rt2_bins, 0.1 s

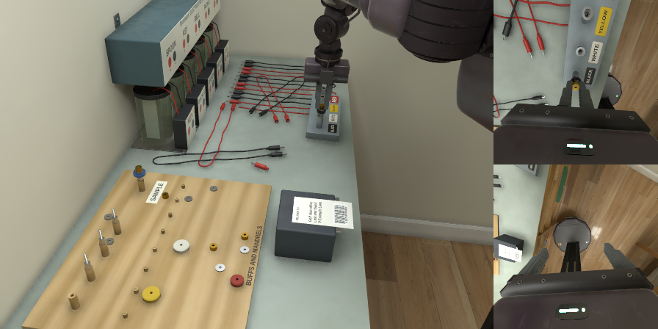R 300 -68 323, 0 0 -100, 0 -100 0, 110. L 563 113 94, 0 0 -100, -41 -91 0, 12. Base. Camera -377 631 635, 78 -25 -58, -30 -95 1

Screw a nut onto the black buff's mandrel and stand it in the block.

0 128 128 128 128 128 128 0 128 128 128 128 128 128 255 128 128 128
